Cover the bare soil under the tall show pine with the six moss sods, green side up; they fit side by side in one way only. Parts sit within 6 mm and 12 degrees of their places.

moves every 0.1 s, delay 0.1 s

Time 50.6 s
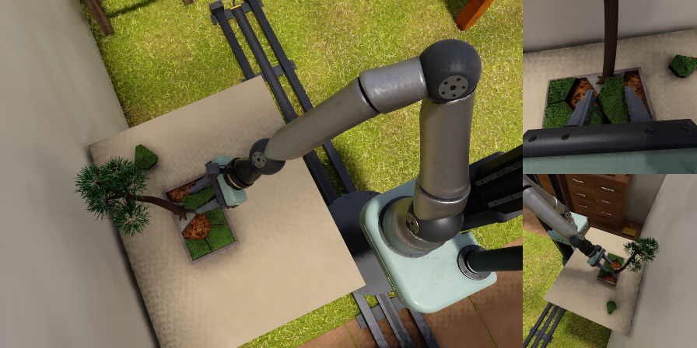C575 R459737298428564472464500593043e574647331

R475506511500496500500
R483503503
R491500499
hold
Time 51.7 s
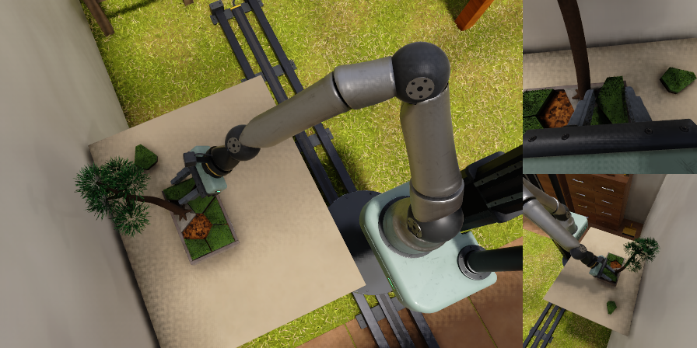C575 R449739302430564469459500591043e564652334

R500505500
R500505500
R500505499
R500505500
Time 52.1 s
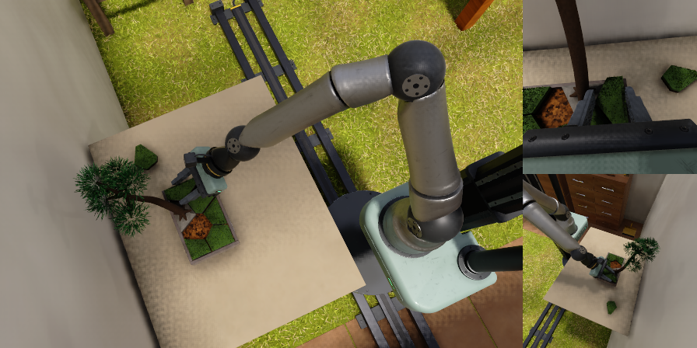C575 R449742302430564468459500591043e564654335

R500505500
R500506500
R500504500
R500502500
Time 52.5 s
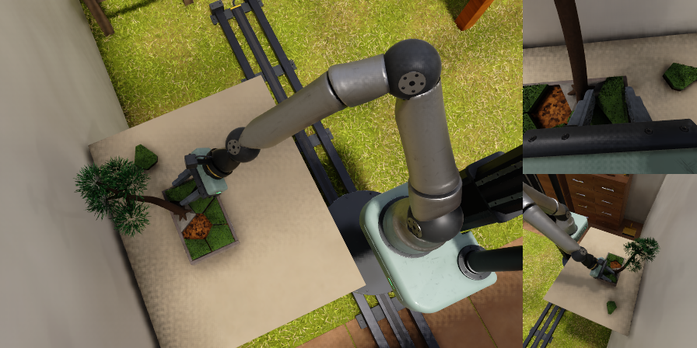C575 R448744302430564468459500591043e563656337

R500501500
R500501500
hold
hold
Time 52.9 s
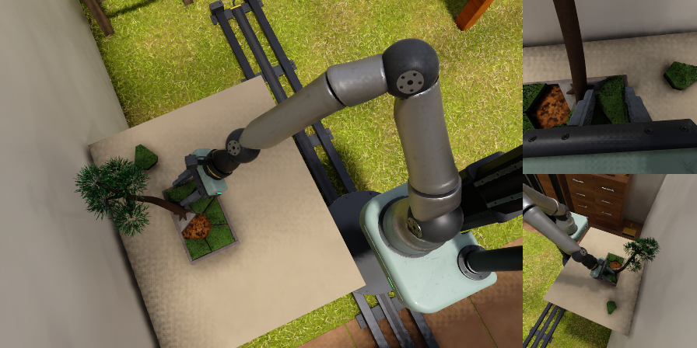C575 R448745302430564468459500591043e562656338

R500500500500500500510
R500500500500500500506
hold
hold
R501498500
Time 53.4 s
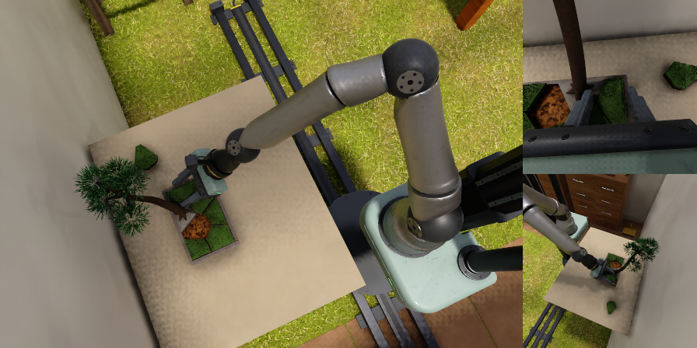C575 R448745302430564468459500591049e562656338

R502493501
R505486505500502500520
R509479514500506500500
R511475523500511500500
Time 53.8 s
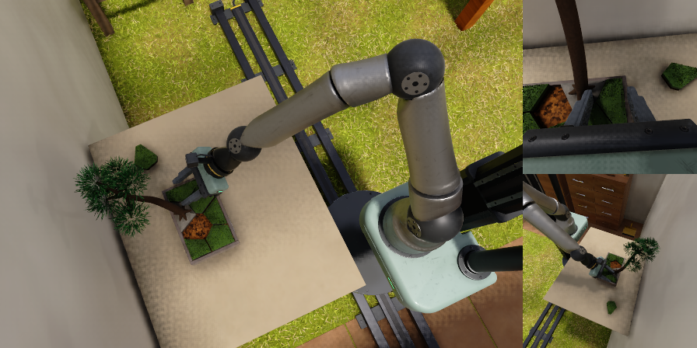C575 R450742303430564469460500592051e565654336

R505474532500519500500
R498478534500524499500
R494487531501525499500
R491494526501523500500
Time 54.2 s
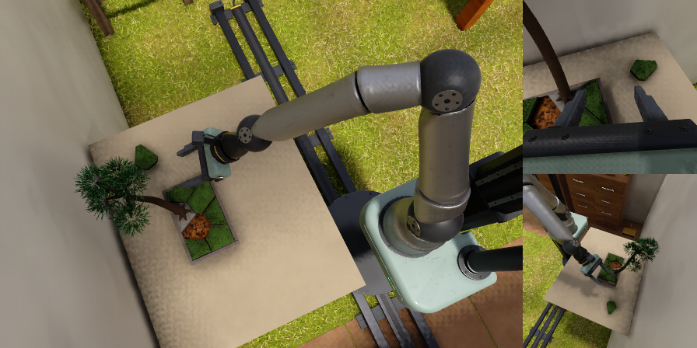C575 R452731316424564488485500599069e572644323

R490500522500521500500
R490505519500520500500
R486512516501521500500e472503472
R480521514501523500500e464511480
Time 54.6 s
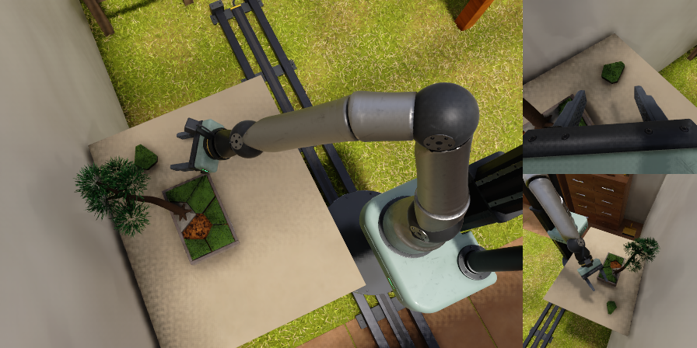C575 R448730326425565513518501598069e565640307

R473529510501522500500e456519487
R465531503501520500500e451526492
R463528497501516499500
R467522493500511499500
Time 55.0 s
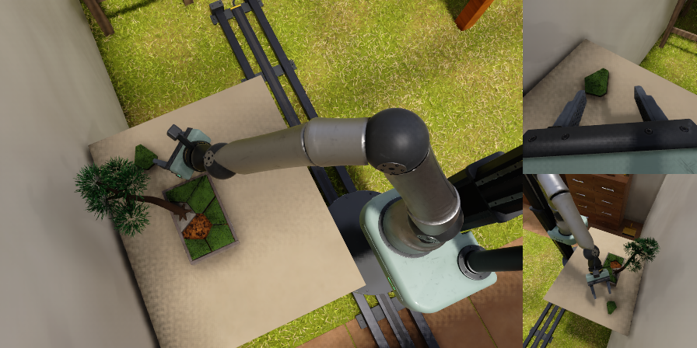C575 R436741331432564537548500588069e547648301

R475514493500506500500
R482509494
R490505496501501500500
R496502498
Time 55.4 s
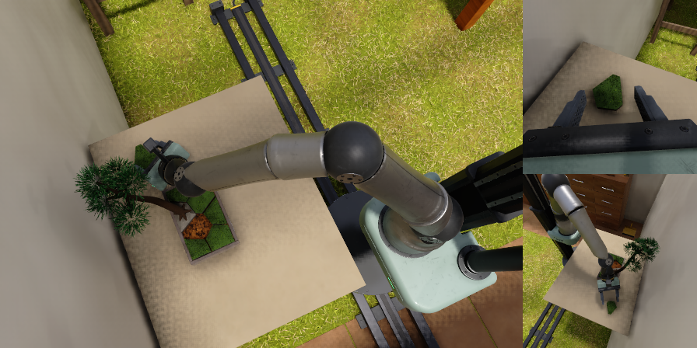C575 R425747328437565544557500582069e535657300

hold
hold
R495505503
R491510506
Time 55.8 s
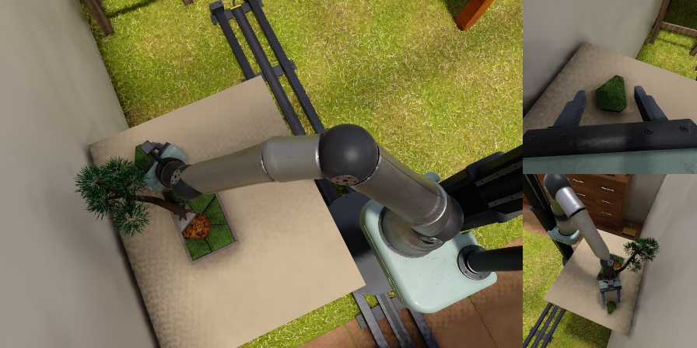C575 R424748328438564545558499582069e534658300

R487515509499500500500
R487517509
R489514507500500501500
R493509504500500501489
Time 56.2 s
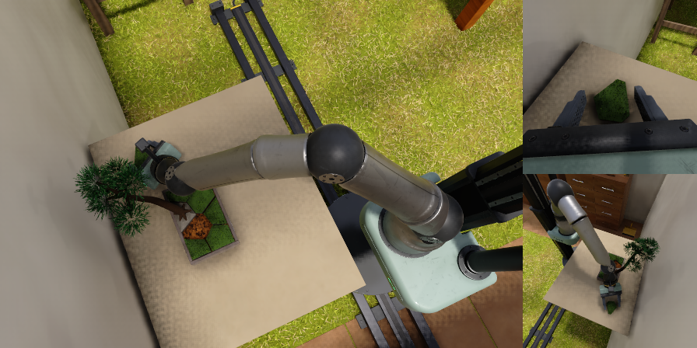C575 R419754331438565544558500582069e529663302

R497504502
hold
R500500500
R500500500500500500492
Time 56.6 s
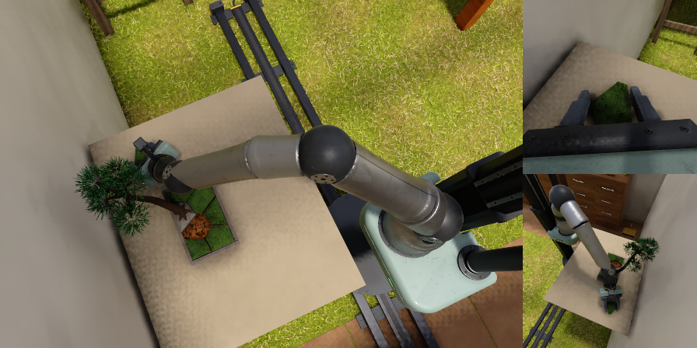C575 R417756332437564544558501582058e527665302

hold
R500499500
R502493500
R506485500500499500500
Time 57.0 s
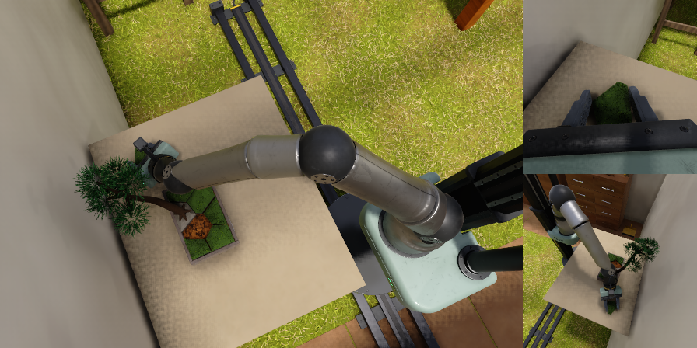C575 R417756332437564544558501582054e527665302

R516475498500495500500
R526468496500492500500
R537463492500489500500
R544463489500487500500
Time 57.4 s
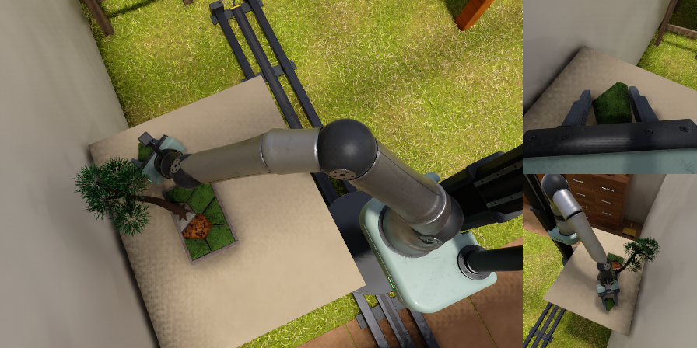C575 R424746331434564540552501585054e536656302

R548465486500485500500
R549469484500484499500
R543475485500485499500
R536481487499487499500e542484500
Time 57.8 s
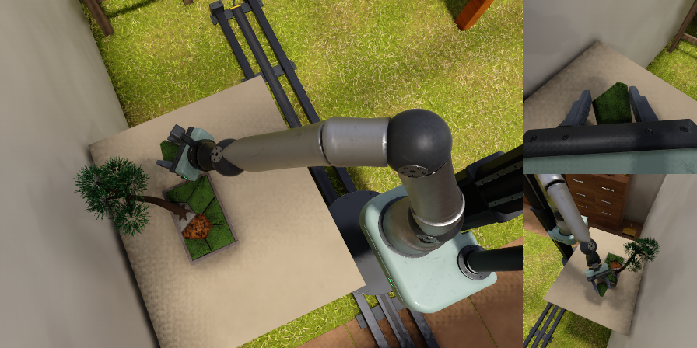C575 R444730325427564525533500595054e560641299

R532485488499488499500e539488503
R530485488500488500500e535491499
R528488486500487500500e530493490
R527489486500487500500
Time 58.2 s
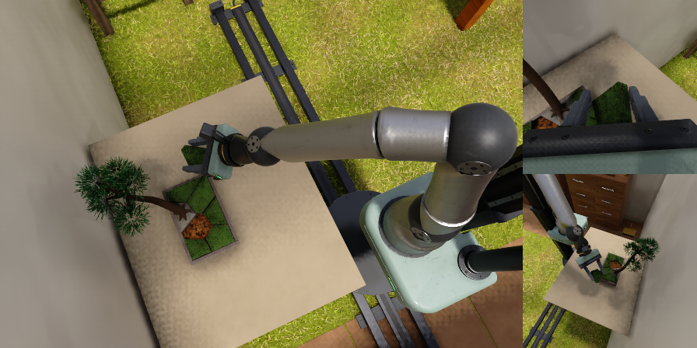C575 R459722319424564511514500599054e577635298

R528488483500485500500
R533489477500479500500
R533492470499473500500
R524500465499470500500
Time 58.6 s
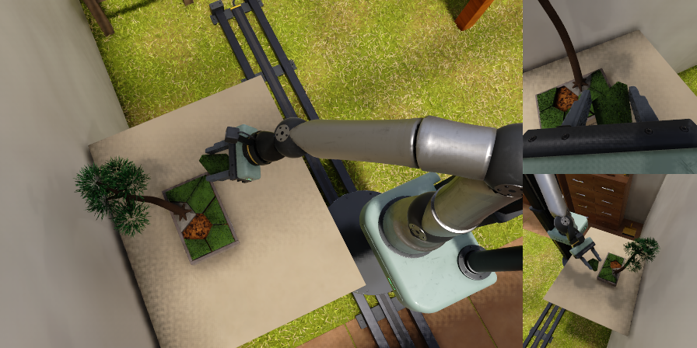C575 R472717311424564492489499599054e588632288

R510511463500469500500
R494520462500469500500
R482527463499471500500
R473532465499475500500
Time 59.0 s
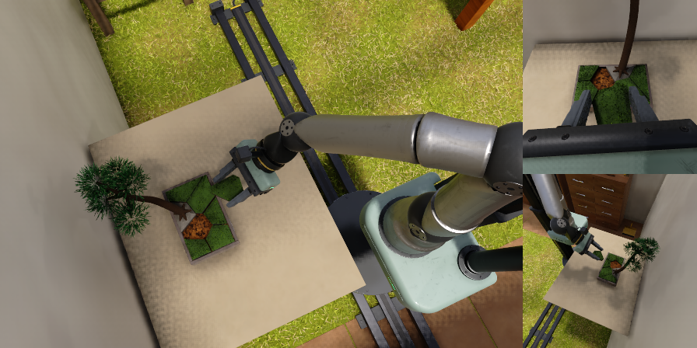C575 R477721295435564460447499585054e585633292

R469532468500481500500
R470528474500487500500
R475522481500491500500e465519522
R482514488500495500500e477514514
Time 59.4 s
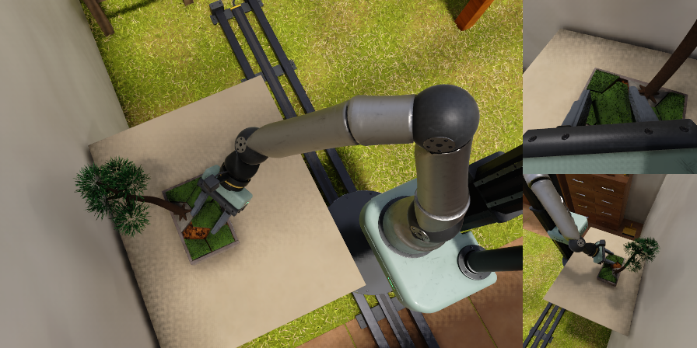C575 R464735282451564441424500564054e564641309

R488508493
hold
R499501500
hold
